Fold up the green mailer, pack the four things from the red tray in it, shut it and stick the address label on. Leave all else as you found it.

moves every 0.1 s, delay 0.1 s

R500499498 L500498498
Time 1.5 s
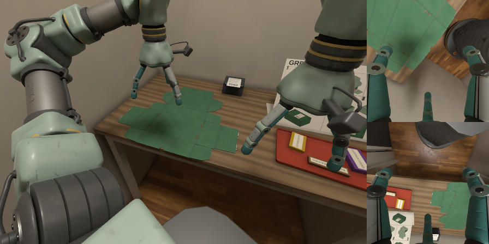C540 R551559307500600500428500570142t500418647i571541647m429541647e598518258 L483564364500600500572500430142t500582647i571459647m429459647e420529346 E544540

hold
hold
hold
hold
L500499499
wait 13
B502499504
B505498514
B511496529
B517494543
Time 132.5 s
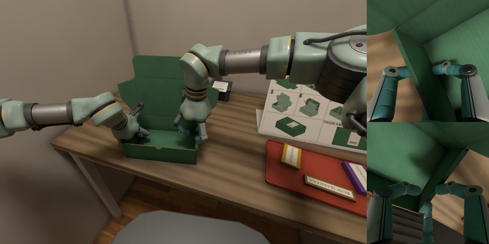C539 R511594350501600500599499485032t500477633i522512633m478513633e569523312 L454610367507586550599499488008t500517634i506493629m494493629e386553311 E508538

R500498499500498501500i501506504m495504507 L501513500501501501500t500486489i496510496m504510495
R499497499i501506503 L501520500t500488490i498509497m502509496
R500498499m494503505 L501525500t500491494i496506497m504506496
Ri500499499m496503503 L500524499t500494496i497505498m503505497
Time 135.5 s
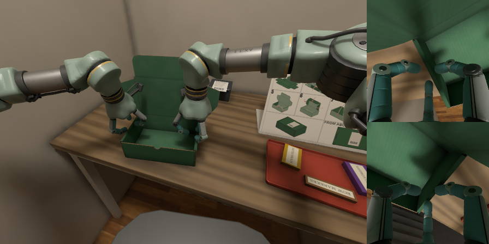C539 R510593349500600500599500487031t500477633i520512633m480512633e569522311 L454593364503596528599500488034t500523632i520488632m474487634e391540312 E508538

L510497481477500502500t500501500i498501499m506502498
L508498486484500502500t500499499i496502498m507504497
Lt500496498i494504497m508504496
L502499496t500501501i502499501m499499501
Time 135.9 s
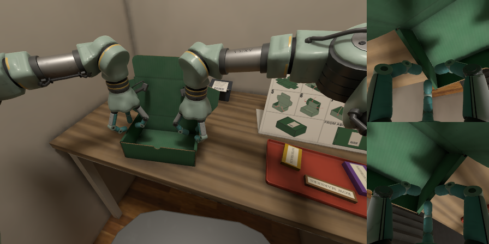C539 R510593349500600500599500487031t500477633i520512633m480512633e568522311 L456591357501600502599500488028t500522631i517490631m480488631e398536316 E508538

Li505498503m498499503
Li505497503
hold
hold
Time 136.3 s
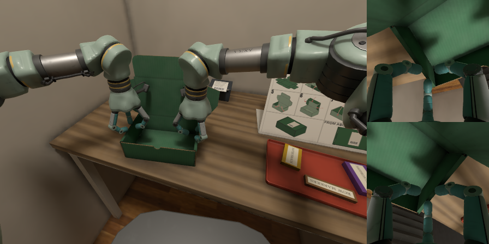C539 R510593349500600500599500487031t500477633i520512633m480512633e568522311 L457591356500600500599500488030t500523632i519489632m480488632e399536317 E508538

hold
L500500498
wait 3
L500503500500502500500
L499508501500503500500
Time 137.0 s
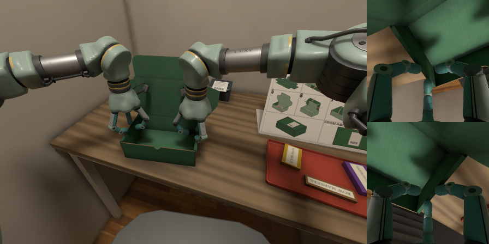C539 R510593349500600500599500487031t500477633i520512633m480512633e568522311 L457592356500600500599500488030t500523632i520489632m480488633e398536317 E508538

L499513501500503500500
L500514500
L501514499
L501517499
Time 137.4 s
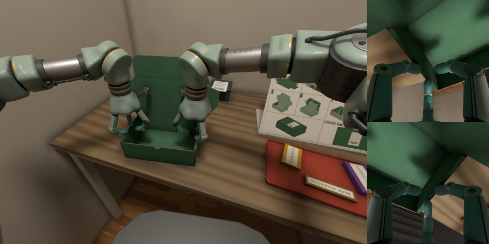C539 R510593349500600500599500487031t500477633i520512633m480512633e568522311 L456594357500600500599500485029t500523632i519489631m480489631e398538317 E508538

L501517499i501499503m500499503
hold
Li501498505m500498505
L500514499i501498506m500498506
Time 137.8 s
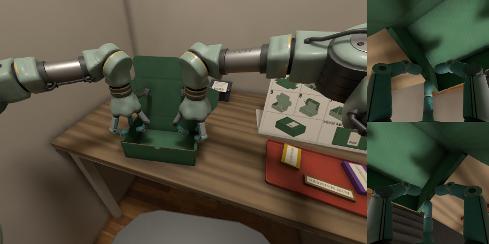C539 R510593350500600500599500487031t500477633i520512633m480512633e568522312 L456595358500600501599500485030t500523632i519489629m480489629e398538318 E508538

L500506499i502498506
L500497499i502498507m500498507
L500488499i502497507m500497507
L500481499i503497506
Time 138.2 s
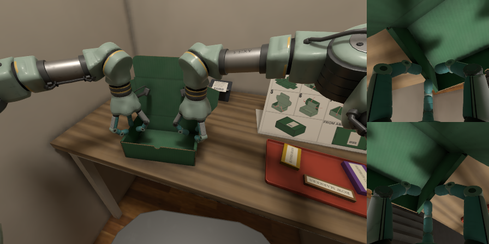C539 R510594350500600500599500487031t500477633i520512633m480512633e568522312 L456594358500600500599500485029t500523632i519489631m480489631e398538318 E508538

L501482498
Li500500498m500501498
Li499502496m500502496
hold
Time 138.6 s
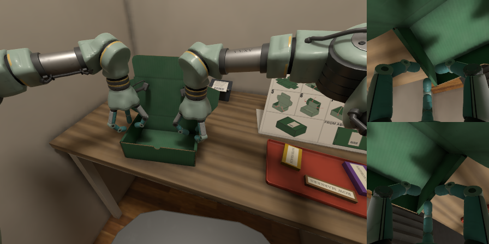C539 R510593349500600500599500487031t500477633i520512633m480512633e568522311 L456590357500600500599500485032t500523632i521487637m480487636e398535316 E508538

hold
Li500500499
R507492495t500492500i507504500m493504500 L500493497500498500500t500496500i495503499m504502500
R517481488500501500500t500489502i510505503m490505503 L499482493500494500500
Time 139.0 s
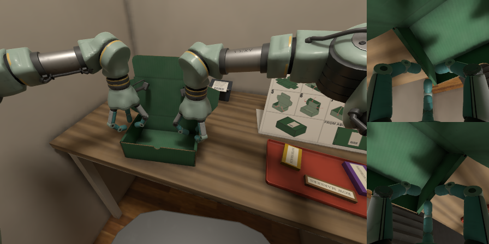C539 R510593349500600500599500487031t500476633i520512633m480512633e569522311 L456590357500600500599500485030t500523632i520489633m480489633e399535316 E508538

R529472482500502500500t500493500i506503500m494503500 L499475490500489500500t500496500m504502500
R539472476500503500500t500495504i507504505m493504505 L499476488500484500500t500496500i496502500m504503500
R545476474500503500500t500496504i506504506m494503506 L500481488500481500500t500491500i496502500m504503500
R548481474500503500500t500493508i507504507m494504507 L499484489500480500500t500496500i496502500m504503500
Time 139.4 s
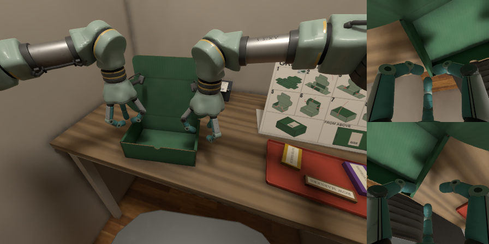C539 R520586344500600500599500485052t500466636i530517637m470517636e577517307 L456583354500600500600500498018t500517632i514492632m485492633e398532315 E508538

R549482476500503500500t500493507i505503506m495503506 L499484490500479500500t500496500i496502500m505502500
R549483476499503500500t500494506i504502505m496502505e543487473 L499483492500479500500t500496500i496502500m505502500
R550482477499503500500t500497504i503502505m496502505e542488471 L500483493500479500500i496502500m505502500
R550482477499503500500t500496503i503502503m497502503 L500483495500480501500t500496500i496502500m505503500
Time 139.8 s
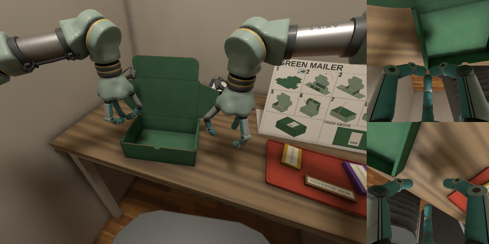C539 R536580336500600500598500481069t500458644i537521644m463521644e592512298 L455578351501600500598499522006t500511632i510494632m490494633e396530313 E508539

R550481478500503500500t500498501i503502501m497502501 L500483496500480501500t500496500i496502500m505503500
R550481479500503500500t500495501i504502501m497502501 L501482498500479500500t500495500i496503500
R550480480500504500500t500493500i505503500m495503500 L501481499500479500500t500498499i497502498m504502497
R550480480 L501482500500479500500t500497498i496503497m505503496
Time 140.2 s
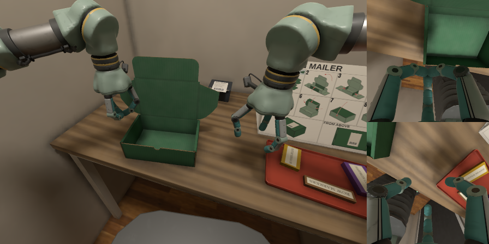C539 R552575329499600500598501478078t500454647i541524647m459524647e606510287 L455573350500600500589500545000t500507634i507496634m493496634e396528313 E508538

R550479481500503499500t500494500i505503500m495503500 L501482501500479500500
R550479481500503499500t500496500m496502500 L501482502500479500500
R550478482500504499500t500494500i505503500m495503500 L500482502500479500500
R549478482t500496500 L500483503500480500500
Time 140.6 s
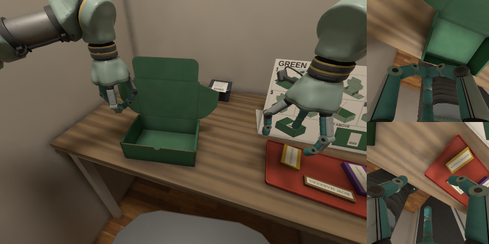C539 R569568323500600500597500474091t500446646i546527647m454527647e618509274 L455567351500600500576500565000t500507633i507496633m494496634e398525313 E508538

R549477482499503500500t500495500i505503500m495503500 L501483503500480500500
R549477482499503500500 L501483504500480500500
R549477483500503500500 L501483504500479500500
R549477483500503499500t500499500 L501483505500479500500
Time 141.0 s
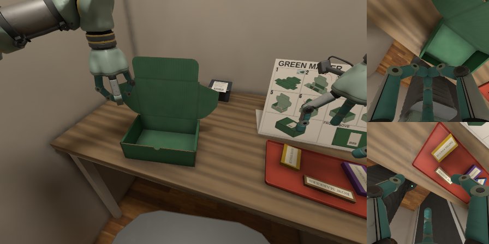C539 R586561317499600500596501470102t500441646i551530647m449530647e625509261 L455562353500600500558500581000t500507633i507496633m494496634e400522313 E508538

R549477482500503499500e515508474 L501483506500479500500
R549477481500503499500e515512478 L501483506500479501500
R549478481500503500500e514514480 L501484507500479501500
R548479480500503500500e510508479 L501484507500479500500
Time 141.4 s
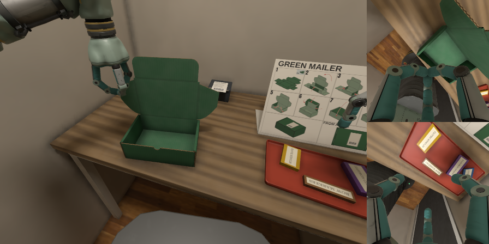C539 R603553312500600500595501467103t500441647i551530647m449530647e631512250 L456557355500600500536500593000t500507633i507496633m494496634e403519313 E508538

R539482483499503500500 L501487505500483500500
R523488489 L500491503
R509494495
hold
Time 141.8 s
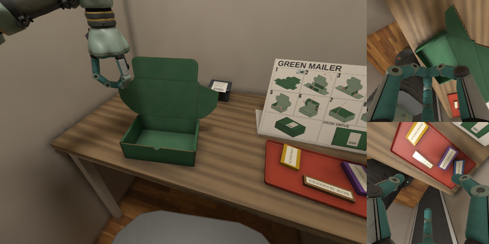C539 R615548307499600500593501464103t500441647i552530647m448530647e634514244 L456553357500600500519500598000t500507633i507496633m494496634e405517314 E508538

R499499499500500499500
hold
hold
R499498499
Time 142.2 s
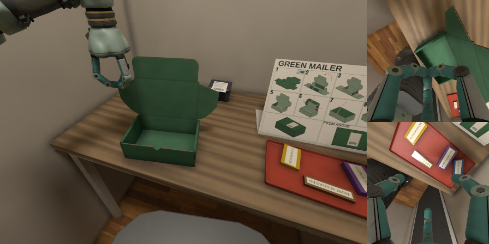C539 R615548307500600500593500464103t500441647i552530647m448530647e634514243 L456553357500600499519501598000t500507633i507496633m494496634e406517314 E508538

hold
L498499499
L497499499
hold
hold
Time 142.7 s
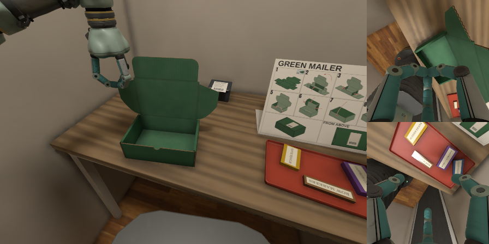C539 R615548307500600500593500465103t500441647i552530647m448530647e634513243 L456553357500600499519501598000t500507633i507496633m494496634e405517314 E508538

hold
hold
R499494499e500496502 L499494499e501497502
R499486499e500487502 L499486499e501489502
R499475499e499478502 L499476499e502479501
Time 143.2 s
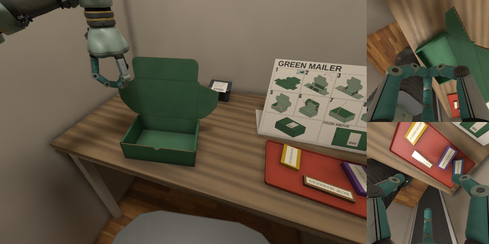C539 R615548307500600500594500465103t500441647i552530647m448530647e634514243 L455553357500600499519501598000t500507633i507496633m494496634e405517313 E508539

R499468498e498471502 L500469498e503472500
R499467498e498470502 L500468498e503471500
R500469499e498471502 L500469499e503472501
R500473499e500474503 L499473499e502474501
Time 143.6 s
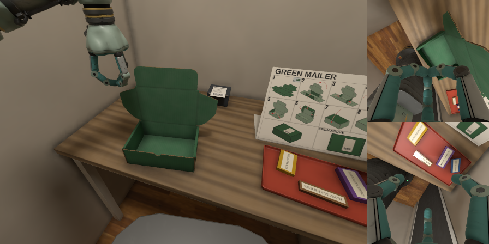C539 R615546307500600500593500464103t500441647i552530647m448530647e633514243 L456551357500600500519500598000t500507633i507496633m494496634e406517313 E508538

R500479500e502478503 L499479499e500479503
L499488499e499487503
L499495499
hold
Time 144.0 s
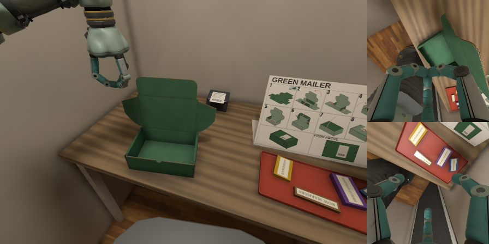C539 R615548307500600500593500465103t500441647i552530647m448530647e634514243 L456553357500600500519500598000t500507633i507496633m494496634e405517314 E508538

hold
hold
hold
hold
B503502506
